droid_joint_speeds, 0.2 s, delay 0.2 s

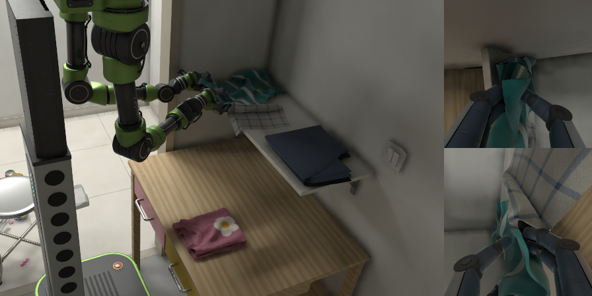R joints -37 2 84 36 25 130, 618 80 1125, 90 21 -39, -33 -29 -90, 16, tips 0 -17 145, 12 16 146, -12 16 147. L joints -5 -11 97 20 26 143, 614 237 1136, 91 24 -33, 37 -18 91, 0, tips 0 8 146, 12 -5 148, -12 -4 147. Torso joints 842. Base. Camera -280 -1381 2104, 43 69 -58, 88 -46 10

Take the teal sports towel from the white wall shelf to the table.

[-0.01, -0.01, -0.01, -0.01, 0.02, 0.01, 0.94, 0.000, 0.009, -0.002, 0.000, -0.005, -0.001, 0.000, 0.000, 0.000, 0.00, 0.00, 0.00, 0.00, 0.00, 0.00, 1.00, 0.000, 0.000, 0.000, 0.000, 0.000, 0.000, 0.000, 0.000, 0.000, 0.000, 0.000, 0.000, 0.00]
